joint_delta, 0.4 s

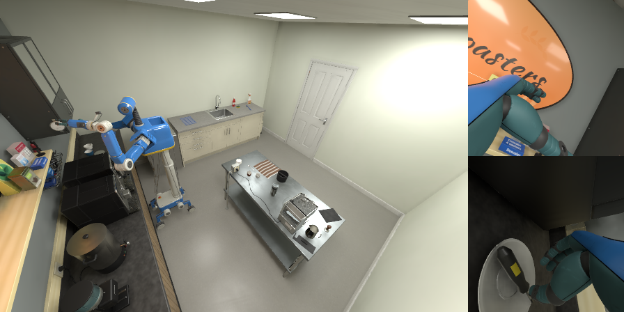R joints 58 55 -114 95 -33 -42 96, 546 -249 991, 45 -26 -85, 70 70 16, 38, tips 15 20 124, 21 73 125, 4 74 126. L joints 61 66 28 105 83 -82 80, 454 306 1858, 42 -90 -14, -87 -36 -32, 96, tips 15 12 123, 21 -106 124, 4 -106 125. Torso joints 925. Base. Camera 160 1696 2400, -49 -60 -63, -81 59 6

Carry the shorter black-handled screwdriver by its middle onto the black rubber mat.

R499502502492493508507501t500500500i500500500m500500500 L500500500501500500500500 B500500500
